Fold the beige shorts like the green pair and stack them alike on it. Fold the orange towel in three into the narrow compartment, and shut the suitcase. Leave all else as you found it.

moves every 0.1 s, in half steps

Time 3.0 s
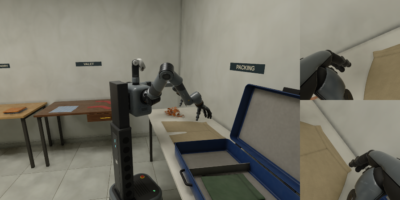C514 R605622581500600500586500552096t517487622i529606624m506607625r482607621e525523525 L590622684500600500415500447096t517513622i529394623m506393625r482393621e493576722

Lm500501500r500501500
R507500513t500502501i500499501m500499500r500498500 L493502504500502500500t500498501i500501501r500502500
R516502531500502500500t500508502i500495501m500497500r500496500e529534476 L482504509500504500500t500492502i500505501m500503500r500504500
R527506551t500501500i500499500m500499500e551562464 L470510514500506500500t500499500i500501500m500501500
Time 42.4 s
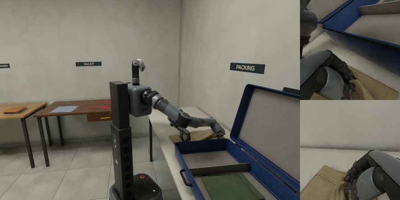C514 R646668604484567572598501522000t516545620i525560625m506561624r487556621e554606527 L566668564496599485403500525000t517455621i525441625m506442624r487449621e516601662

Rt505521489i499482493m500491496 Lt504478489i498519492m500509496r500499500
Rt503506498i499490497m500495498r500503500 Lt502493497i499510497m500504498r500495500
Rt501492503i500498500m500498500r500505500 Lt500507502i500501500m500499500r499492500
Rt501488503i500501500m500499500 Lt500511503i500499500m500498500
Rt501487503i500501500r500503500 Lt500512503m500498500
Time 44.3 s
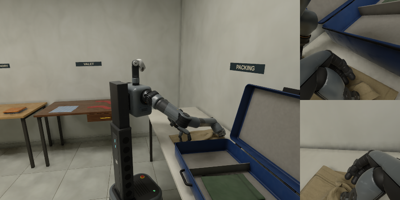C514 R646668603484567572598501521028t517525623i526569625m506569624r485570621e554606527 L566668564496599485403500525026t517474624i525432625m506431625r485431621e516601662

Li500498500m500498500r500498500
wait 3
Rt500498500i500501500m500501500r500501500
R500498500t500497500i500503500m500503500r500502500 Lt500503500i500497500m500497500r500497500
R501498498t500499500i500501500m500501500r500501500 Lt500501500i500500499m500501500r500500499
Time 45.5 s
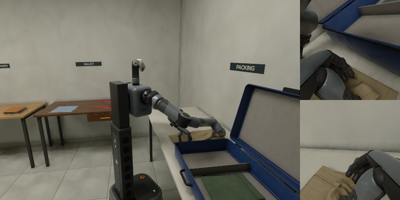C514 R646668603484567572598501521041t517518623i526575625m506576624r485576621e554606527 L566668564496599485403500525041t517482624i526424625m506424625r485424621e516601662

Rt500499500i500501500m500501500r500501500
Rt500497500i500503500m500503500r500503500 Lt500503500i500497500m500497500r500497500
hold
Lm500498500
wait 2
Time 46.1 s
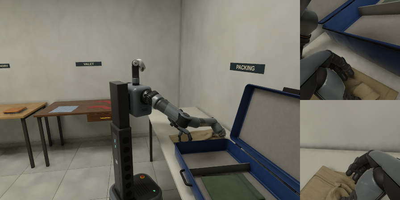C514 R646668603484567572598501521046t517516623i526578625m506579625r485579621e554606527 L566668564496599485403500525046t517484624i526422625m506421625r485422621e516601662

hold
hold
R499480496494500500500 L500480506
R498462492489500499500 L499462513502498500500e510472516
R498446490484500496500 L499448519e516454521
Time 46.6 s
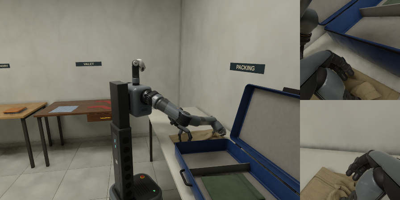C514 R646664602484570570598501521046t517515623i526578625m506579624r485579621e555601525 L566664566496599485403500524046t517485624i526422625m506421625r485421621e517598663

R496440491483500496500 L498442523502498500500e518444522
R495440489480500495500 L499442529502496500500e517440525
R493448487483498496500 L501450535502494500500e513442526
R493452487483498496500 L502458539502494500500e509444527
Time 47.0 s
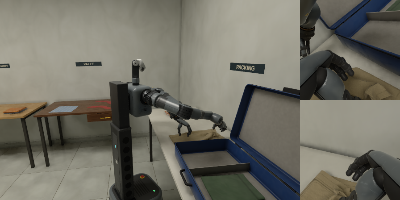C514 R645652599486579559598501522046t517515623i526578625m506579624r485579621e555587520 L566652572497599486402500521046t517485624i526422625m506421625r485421621e520586669

R490454486483500496500 L501462543504494501500e504452532
R488456485484500496500 L500464548504492501500
R488460485484498496500 L501466551504492501500
R488460485484498496500 L504468555504492501500
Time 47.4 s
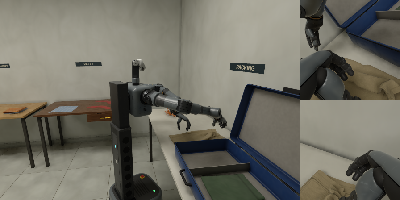C514 R643643596488586549598501522046t517515623i526578625m506579624r485579621e553578517 L567644582498599489401500516046t517485624i526422625m506421625r485421621e520577677

R486462485487498497500 L504470557504492499500
R483466484487496497500 L503472561504492499500
R481466482487496497500 L504472565504490501500
R481468482487498497500 L505474569504490501500
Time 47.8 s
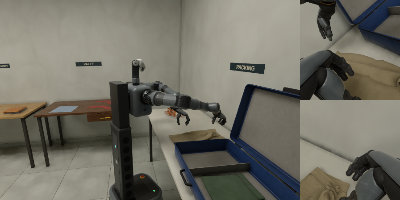C514 R640636592490591540597500524046t517515623i526578625m506579624r485579621e550569515 L568638595499600491400500509046t517485624i526422625m506421625r485421621e518572687

R481470482487498497500 L506478571504490501500
R479474481489496497500 L505482575504488501500
R477478481489496499500 L506482581506486500500
R474482480491496498500 L507486585506486500500e474492550
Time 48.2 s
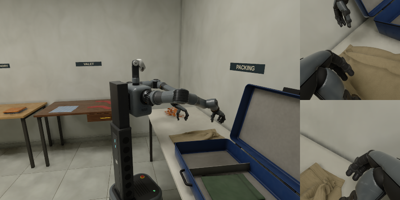C514 R635630587491595531597500526046t517515623i526578625m506579624r485579621e546560513 L569634611500600494400500500046t517485624i526422625m506421625r485421621e514568698

R474484480491496498500 L507488585506488500500
R474488480492496500500 L507492585506488500500
R475490482494496500500 L506494581506488500500
R480494485496496499500 L508496570504490501500
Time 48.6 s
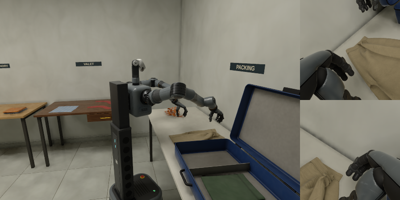C514 R630627583492596526596501529046t517515623i526578625m506579624r485579621e542550514 L571631629500600498400500491046t517485624i526422625m506421625r485421621e507566708

R482498486 L506498556504492501500
R490500492500498500500 L502500532502494500500
R497500497
hold
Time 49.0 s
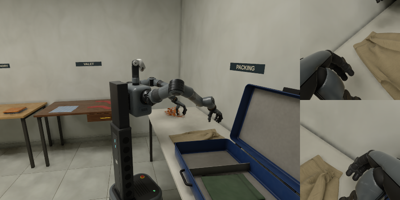C514 R627627581492597524595501530046t517515623i526578625m506579624r485579621e540546514 L572631637500600500401500487046t517485624i526422625m506421625r485421621e504565712

L502500500
hold
hold
R499510519496498499500t500497500i500503500m500502500r500502500 L499500502
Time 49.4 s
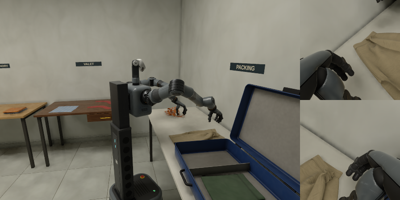C514 R628627581491597525595501530046t517515623i526578625m506579624r485579621e540546514 L572631637500600500401500487046t517485624i526422625m506421625r485421621e504565712

R499524535491494498500 L500500506
R500536548489492497500t500495500i500505500m500505500r500505500 L499500511
R500540556488492495500t500498500i500502500m500502500r500502500 L497500513
R499548562488492495500t500495500i500505500m500505500r500505500 L496500516
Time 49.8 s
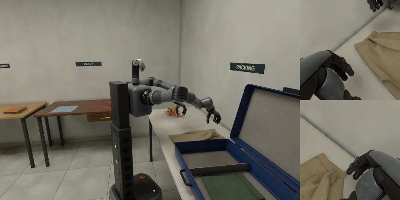C514 R627634590492598517594501535054t517511623i527582625m506582624r484582621e546560513 L572631639500600500401500487046t517485624i526422625m506421625r485421621e503565713

R500552564490494494500t500498500i500502500m500502500r500502500 L496500516
R502556564490494494500t500494500i501505500m500506500r499506500e541590525 L496500517
R501560562493494496500t500498500i500501500m500502500r500502500 L495500520
R502560557495496497500t500494500i501506500m500506500r499506500 L495500522
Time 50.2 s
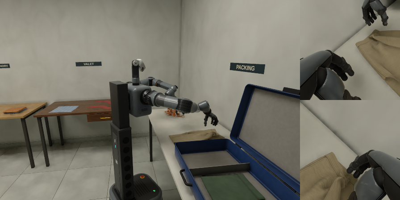C514 R628646603495599509592501539063t516507623i527586625m506587625r484587621e554579518 L571631643500600500401500487046t517485624i526422625m506421625r485421621e500565716

R501562553497498497500t500498500i500502500m500501500r500501500 L495500522
R501564553498498499500t500495500i501505500m500505500r500505500 L493500520
R503566553 L493500522
R505566544 L494500524
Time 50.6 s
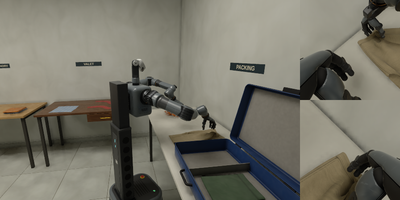C514 R629660615495600507592502540072t516503623i528591625m506591625r483591621e559595527 L570631648500600500401500487046t517485624i526422625m506421625r485421621e497564719

R505562530 L495500522
R506552509 L494500516
R508542490 L495498512
R505524488
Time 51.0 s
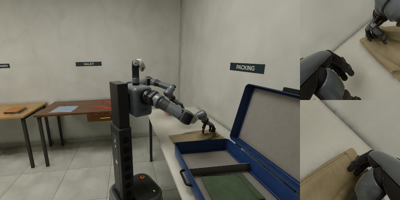C514 R630672618495600507592501540074t516502623i528592625m506592625r483592621e559603532 L569631652500600500401500487046t517485624i526422625m506421625r485421621e494564721

L500500502
hold
hold
R502500493
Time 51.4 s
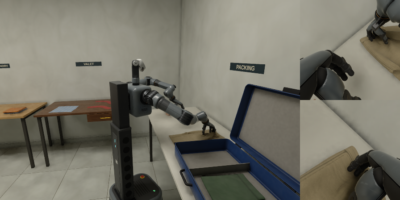C514 R631673617495600507592501540074t516502623i528592625m506592625r483592621e559603532 L569631652500600500401500487046t517485624i526422625m506421625r485421621e494564722

R507500486
R509500479
R511500477
R512500474
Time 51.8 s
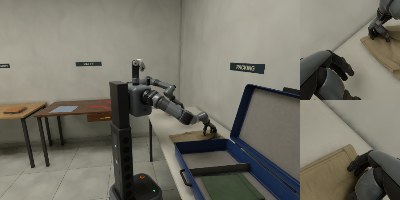C514 R632673613495600507592501540074t517502623i528592625m506592625r483592621e559602530 L569631652500600500401500487046t517485624i526422625m506421625r485421621e494564722

R513500472t500499500
R513500472
R513500472
R513500472e499484490
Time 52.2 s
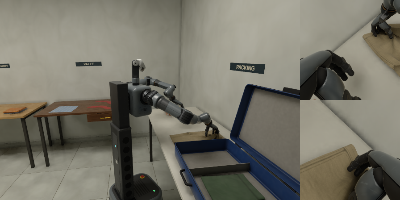C514 R635673608496600508592501540075t517501623i528592625m506592625r483592621e558600528 L569631652500600500401500487046t517485624i526422625m506421625r485421621e494564722

R513502472e500484492
R513500472
R512500472t500500501
R512500472
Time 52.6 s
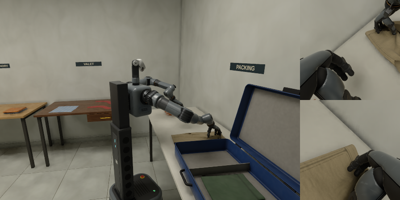C514 R638673602496600508592501540075t517501624i528592625m506592625r483592621e558597526 L569631652500600500401500487046t517485624i526422625m506421625r485421621e494564722

R513500472
R513500472r500499500
R512500472t499505500i500498500m500498500r500495500
R513500472t499510500i500495500m500497500
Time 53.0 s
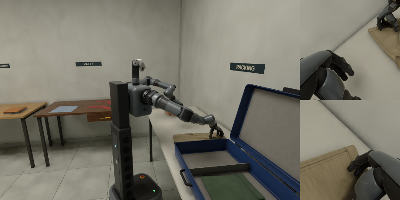C514 R640673596496600508592501540074t518501624i528592625m506592625r483591621e557595525 L569631652500600500401500487046t517485624i526422625m506421625r485421621e494564722

R513500472t500516500i499492500m500495500
R512500472t500511500m500496500r500497500
R512500472t500505500i500495500m500495500r500495500
R512498474t499501499i500496500m500494500r501492500
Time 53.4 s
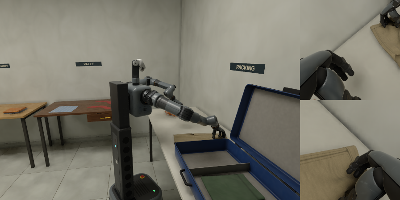C514 R643673590496600508592501540054t518514624i527584625m506587625r484586621e557593523 L569631652500600500401500487046t517485624i526422625m506421625r485421621e494564722

R513498476t499499499r501492500
R509500479i500497500m500495500r501493500
R506500484t499500500r500495500
R504500491i500498500m500497500r500496500
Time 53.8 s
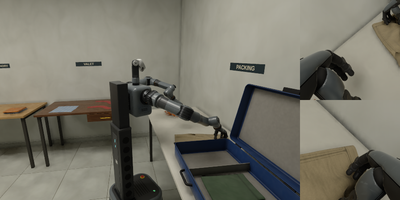C514 R645673585496600508592501540051t518513624i527580625m506581625r485577621e557592523 L569631652500600500401500487046t517485624i526422625m506421625r485421621e494564722

hold
Rm500498500r500498500
Ri500499500r500498500
R499500502
R496500509500498500500m500499500
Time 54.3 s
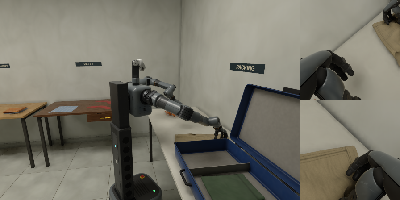C514 R645673585496600508592501540049t517514624i526579625m506579625r485574621e557591523 L569631652500600500401500487046t517485624i526422625m506421625r485421621e494564722

R494502518500496500500r500499500
R492502525500494500500i500499500m500499500
R489502530500492500500t500501500r500499500
R488502534500492498500m500499500
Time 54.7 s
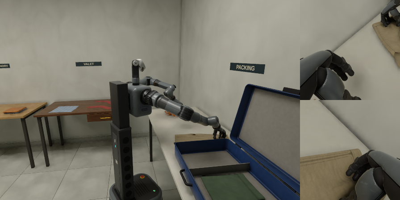C514 R644673590495600507590501544047t517514624i526578625m506578625r485573621e557593524 L569631652500600500401500487046t517485624i526422625m506421625r485421621e494564722

R486502535498490499500i500499500r500499500
R484500535498490500500t500501500m500499500
R485500537500490500500r500499500
R484500535500492500500t500501500i500499500m500499500
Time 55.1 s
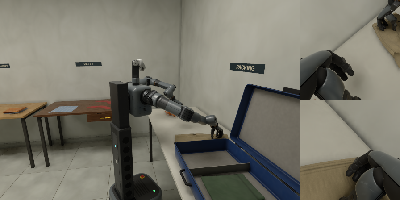C514 R641673597495600506587501550046t517515624i526577625m506577625r485572621e558594526 L569631652500600500401500487046t517485624i526422625m506421625r485421621e494564722

R484500533500492500500t500501500r500499500
R484502535500492500500
R482502535500490500500t500501500i500499500m500499500r500499500
R482502534500490498500
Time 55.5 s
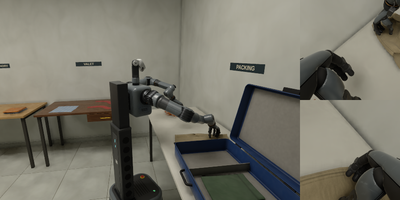C514 R637674605495600505583501555044t517516624i526576625m506576625r485571621e559596528 L569631652500600500401500487046t517485624i526422625m506421625r485421621e494564722

R482502534500492498500t500501500
R480502534500492500500t500501500i500499500m500499500r500499500
R479500532500492500500
R479502532498492500500t500502500r500499500
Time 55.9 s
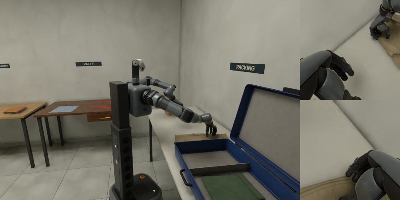C514 R633674612496600505580501561042t517516624i526575625m506575624r485570621e560598530 L569631652500600500401500487046t517485624i526422625m506421625r485421621e494564722

R479502532498492500500i500499500m500499500r500499500
R479500532500492500500
R479500530500492500500i500499500r500499500
R477500531500492500500i500499500m500499500
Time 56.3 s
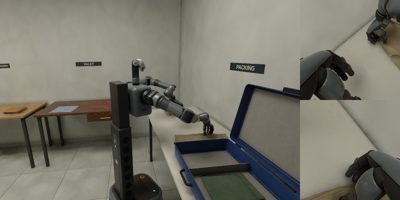C514 R629674618495600503576501565040t516518624i526575625m506574624r485569621e561600532 L569631652500600500401500487046t517485624i526422625m506421625r485421621e494564722

R478500528500492498500t501501500r500499500
R483502521500494498500i500499500
R487502516500496500500t500499500i500502500m500503500r499508500
R492500510t500493500i501508500m500509500r499512500
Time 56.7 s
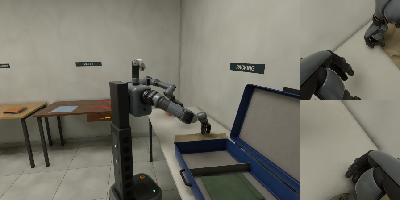C514 R625674623496600503573501569039t516518624i526574625m506574624r485569621e561601533 L569631652500600500401500487046t517485624i526422625m506421625r485421621e494564722

Rt501486499i501513499m500514500r498518500
R498500500t501479499i502516500m500516500r498518500
Rt501481498
Rt500485498
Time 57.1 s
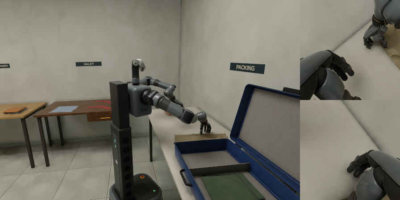C514 R625674624496600503573501569075t517499623i528590625m506590625r484591621e561601533 L569631652500600500401500487046t517485624i526422625m506421625r485421621e494564722

Rt500496500
Rt500504501
Rt500507502m500498500r500499500 Lt500501500i500499500m500499500r500499500
R499486494500502500500t500511501i500496500m500495500r500496500 Lt500502500i500498500m500498500r500498500
